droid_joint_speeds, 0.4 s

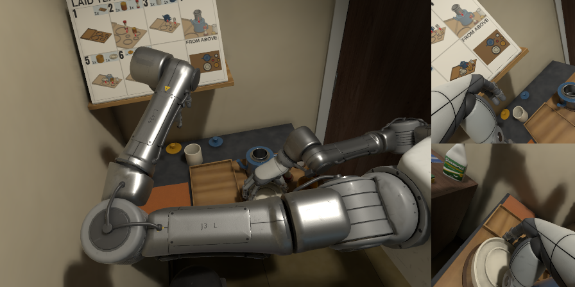R joints 53 7 -73 105 42 -64 18, 429 243 930, 0 4 -100, 13 99 4, 104, tips 8 -16 129, 25 112 135, 7 114 135, -11 110 132. L joints 27 87 -1 119 88 -77 20, 560 443 1245, 0 0 -100, -94 33 0, 76, tips 11 -4 134, 25 -97 136, 6 -97 135, -11 -43 71. Torso joints 814. Base. Camera -147 487 1744, 73 -13 -67, -27 -96 -11

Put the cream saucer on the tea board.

[0.00, 0.00, -0.01, -0.01, 0.00, 0.01, -0.03, 0.05, 0.000, 0.000, 0.000, 0.000, 0.000, 0.000, 0.000, 0.000, 0.000, 0.000, 0.000, 0.000, 0.00, 0.00, 0.00, 0.00, 0.00, 0.00, 0.00, 0.26, 0.000, 0.000, 0.000, 0.000, 0.000, 0.000, 0.000, 0.000, 0.000, 0.000, 0.000, 0.000, 0.000, 0.000, 0.000, 0.000]
